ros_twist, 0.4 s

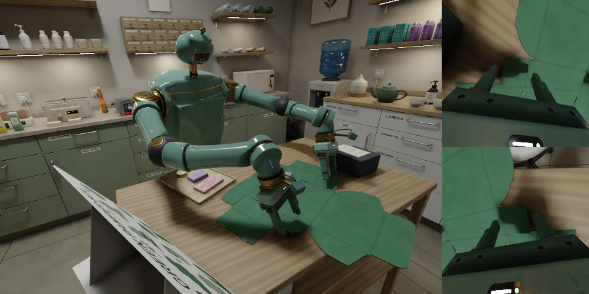R 716 -170 37, 31 19 -93, 1 -98 -20, 70. L 709 137 39, 31 -20 -93, 0 -98 21, 70. Camera 922 -598 444, -68 63 -38, 70 72 -5

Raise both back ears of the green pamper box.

right_twist: {linear: {x: 0.000, y: 0.068, z: 0.045}, angular: {x: 0.40, y: 0.00, z: 0.00}}
right_gripper: {position: 0.066}
left_twist: {linear: {x: 0.001, y: -0.069, z: 0.044}, angular: {x: -0.40, y: -0.01, z: 0.01}}
left_gripper: {position: 0.065}
